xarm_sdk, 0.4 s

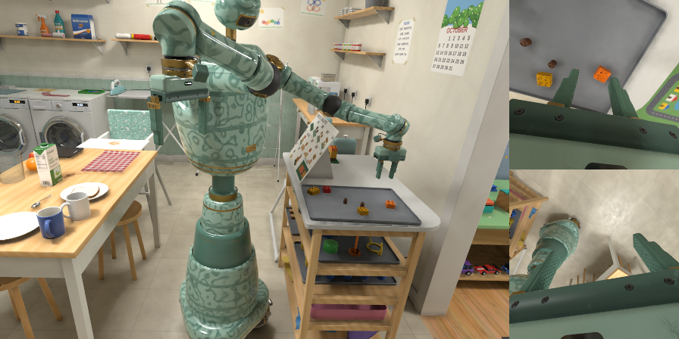R 336 -485 422, 0 0 -100, 0 -100 0, 110. L 557 368 130, -1 0 -100, 71 71 -1, 46. Base. Camera 859 -909 610, -56 74 -37, 78 62 5
right.set_servo_cartesian([336.3, -484.7, 422.3, 180.0, 0.0, 0.0])
right.set_gripper_position(850)
left.set_servo_cartesian([557.2, 367.5, 129.7, -179.7, -0.7, 135.1])
left.set_gripper_position(352)
base.move(0.0, 0.0, 0.0)

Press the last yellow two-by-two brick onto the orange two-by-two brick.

right.set_servo_cartesian([336.4, -484.8, 422.1, 180.0, 0.0, 0.0])
left.set_servo_cartesian([560.5, 271.0, 96.3, -179.6, -1.0, 136.4])
base.move(-0.1, 0.1, 0.0)
